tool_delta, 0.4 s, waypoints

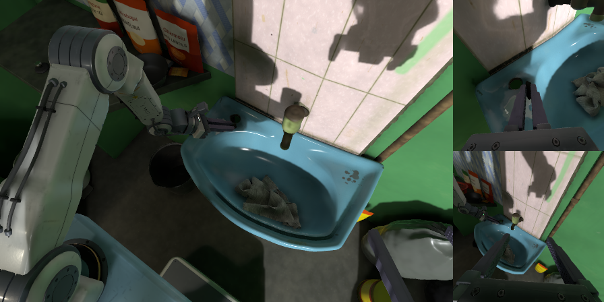R 212 348 39, 3 51 86, 99 -10 2, 80. L -32 735 436, 74 61 27, 32 2 -95, 9. Camera 1619, -5 90 43, 100 6 0

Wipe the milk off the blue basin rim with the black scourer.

R500500500 L491492499500500500501
